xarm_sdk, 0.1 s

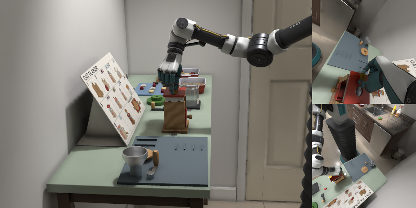R 496 -466 170, 0 0 -100, 52 86 0, 9, tips 15 29 124, 16 63 124, 7 43 72, -10 40 64, -21 39 58. Base. Camera 727 987 609, -10 -94 -32, -99 12 -4
arm.set_servo_cartesian([496.3, -465.5, 169.8, -179.8, -0.1, 148.8])
arm.set_gripper_position(76)
arm.move_thumb(14.9, 29.4, 124.0)
arm.move_index(15.7, 62.7, 124.2)
arm.move_middle(6.7, 43.2, 71.8)
arm.move_ring(-10.0, 40.0, 64.0)
arm.move_little(-21.2, 38.8, 58.0)
base.move(0.0, 0.0, 0.0)

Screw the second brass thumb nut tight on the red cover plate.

arm.set_servo_cartesian([495.1, -465.9, 170.2, -179.8, -0.1, 124.3])
arm.set_gripper_position(0)
arm.move_thumb(17.0, 46.4, 119.0)
arm.move_index(17.5, 49.8, 120.0)
arm.move_middle(6.7, 43.2, 68.8)
arm.move_ring(-10.0, 40.0, 61.0)
arm.move_little(-20.2, 38.8, 56.7)
base.move(0.0, -0.1, 0.0)
